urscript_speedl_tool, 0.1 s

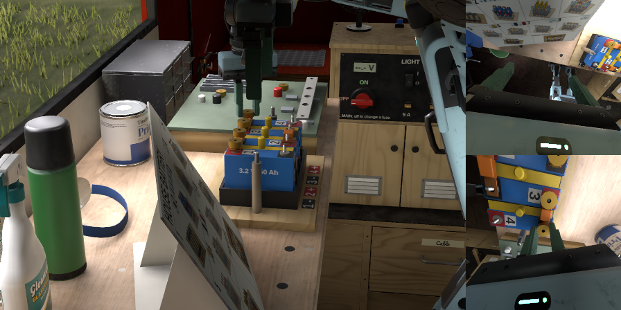R 22 521 1483, 0 100 -1, -97 -1 -22, 23. L 34 324 1060, 0 100 0, 17 0 99, 110. Base. Camera 669, -1 39 92, 100 2 0

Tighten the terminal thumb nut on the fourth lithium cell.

speedl(in_tool([0.000, 0.000, 0.000, -0.01, 0.01, 2.14]), a=5) # right
rq_move(254) # right
speedl(in_tool([0.000, 0.000, 0.000, 0.00, 0.00, 0.00]), a=5) # left
rq_move(0) # left
set_base([0.000, 0.000, 0.00])
